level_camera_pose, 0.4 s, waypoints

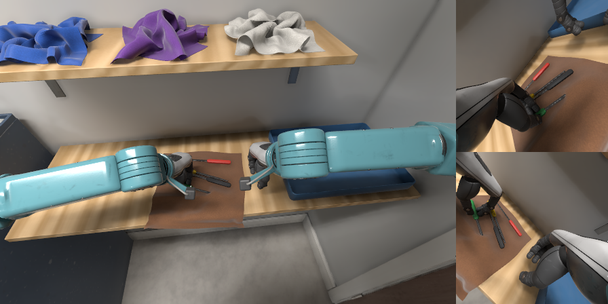R 75 423 303, 0 100 0, -19 0 98, 30, tips 15 24 124, 21 69 125, 4 70 125. L -116 473 317, -1 100 1, -20 0 -98, 7, tips 14 -34 124, 21 -55 125, 4 -57 125. Base. Camera 491, 0 74 68, 100 0 0
R519606326500600500481500598030t500500500i500500500m500500500 L471618329499600501480500402007t500500500i500500500m500500500 B500500500

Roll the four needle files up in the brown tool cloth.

L466618330499600501481500402000t501492498i500507497m500501500
